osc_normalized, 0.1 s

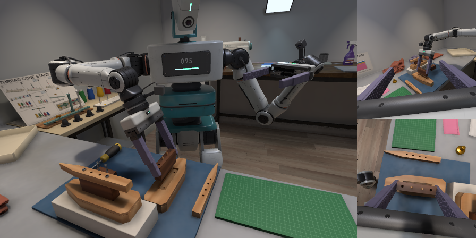R 506 -90 95, 16 37 -92, 91 -42 -1, 99. L 367 234 289, 46 -88 -7, -89 -46 2, 128. Camera 982 -40 422, -92 -1 -38, 1 100 -6

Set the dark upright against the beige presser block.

[0.009, 0.012, -0.021, -0.001, -0.005, 0.008, -0.40, 0.000, 0.000, 0.000, 0.000, 0.000, 0.000, -1.00]
